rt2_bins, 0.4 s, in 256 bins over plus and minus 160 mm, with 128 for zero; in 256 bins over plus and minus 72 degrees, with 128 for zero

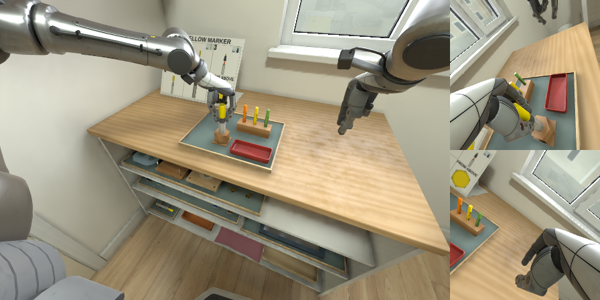R 541 -170 182, 0 0 -100, 99 -16 0, 10, tips 15 31 134, 17 69 135, 7 47 80, -11 43 71. L 615 152 110, -1 1 -100, -54 84 1, 13, tips 16 -37 134, 25 -67 135, 6 -65 135, -11 -45 63. Base. Camera 135 20 416, 72 18 -68, 24 -97 0

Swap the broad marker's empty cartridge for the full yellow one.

0 128 128 128 128 128 128 229 128 128 128 128 128 128 128 128 128 128 128 128 128 127 129 128 128 194 255 128 128 128 128 128 128 128 128 128 128 127 126 128 128 128
